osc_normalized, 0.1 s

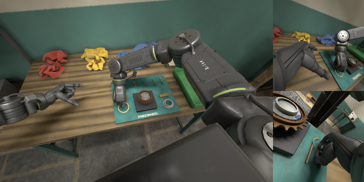R 435 -86 17, 0 0 -100, -93 36 0, 8, tips 14 25 91, 15 54 92, 6 37 60, -8 34 53, -18 32 48. L 472 90 150, -24 -81 -54, -96 29 -1, 61, tips 13 11 103, 13 -89 104, 5 -37 63, -8 -33 56, -18 -33 50. Base. Head -23 54. Camera 121 -27 566, 53 -23 -81, -39 -92 0

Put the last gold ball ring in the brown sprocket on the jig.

[0.000, 0.000, 0.036, 0.000, 0.000, 0.000, 0.80, 0.000, 0.000, 0.000, 0.000, 0.000, 0.000, 0.000, 0.000, 0.000, 0.000, 0.000, 0.000, 0.000, 0.000, 0.000, 0.000, 0.000, 0.000, 0.000, 0.000, 0.000, -0.52, 0.000, 0.000, 0.000, 0.000, 0.000, 0.000, 0.000, 0.000, 0.000, 0.000, 0.000, 0.000, 0.000, 0.000, 0.000, 0.000, 0.000, 0.000, 0.000, 0.000]
